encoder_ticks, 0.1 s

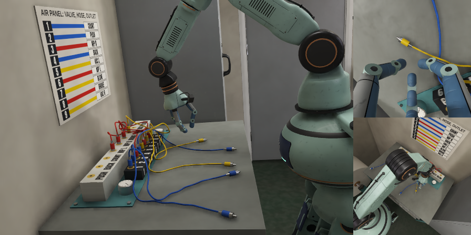R joints 13 40 100 -10 50 -27, 437 -143 915, -26 -10 -96, 90 35 -28, 25, tips 0 -21 147, 18 10 147, -18 10 147. Torso joints 322. Base. Camera 253 1000 1271, 18 -95 -26, -98 -16 -11
2198,2503,3188,1930,2615,1742,25,0,-21,147,18,10,147,-18,10,147,322,0,0,2048

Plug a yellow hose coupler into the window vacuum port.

2199,2509,3195,1927,2607,1747,25,0,-21,147,17,10,146,-18,10,147,322,0,0,2048
